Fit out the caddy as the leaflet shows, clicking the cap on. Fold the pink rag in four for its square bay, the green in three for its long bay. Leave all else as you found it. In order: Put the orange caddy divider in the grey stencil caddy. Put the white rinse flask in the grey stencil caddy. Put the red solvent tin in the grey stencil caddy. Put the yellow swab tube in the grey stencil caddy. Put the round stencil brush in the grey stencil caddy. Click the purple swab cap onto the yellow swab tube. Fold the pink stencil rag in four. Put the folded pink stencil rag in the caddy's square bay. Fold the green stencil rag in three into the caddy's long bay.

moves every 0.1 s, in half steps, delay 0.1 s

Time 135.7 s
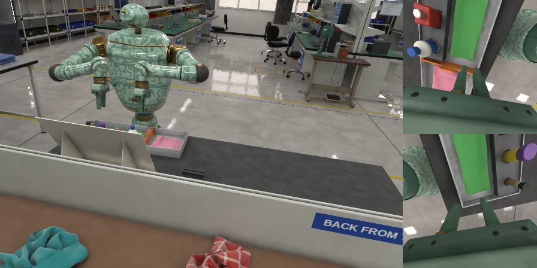C527 R381642607499600490485490402044e317607636 L436642599499600490515510598014e509587608

R502476518 L502476518
hold
hold
hold
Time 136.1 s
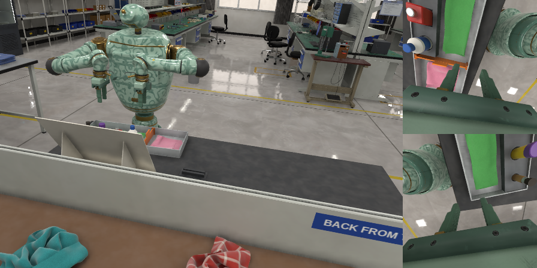C527 R382636611500600500485500401044e316599634 L437635603500600500515500599044e509582608

hold
hold
hold
hold
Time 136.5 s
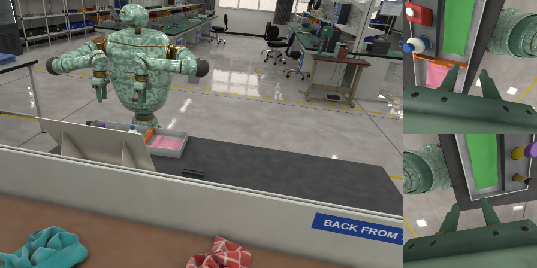C527 R382636611500600500485500401044e316599634 L437636603500600500515500599044e509582608

hold
hold
hold
hold
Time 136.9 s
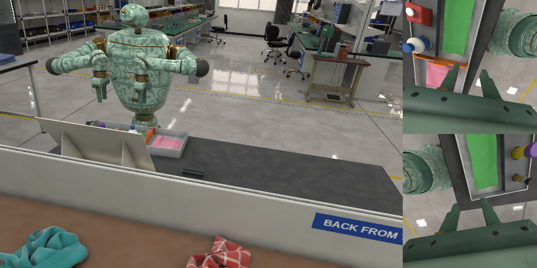C527 R382636611500600500485500401044e316599634 L437636603500600500515500599044e509582608

done
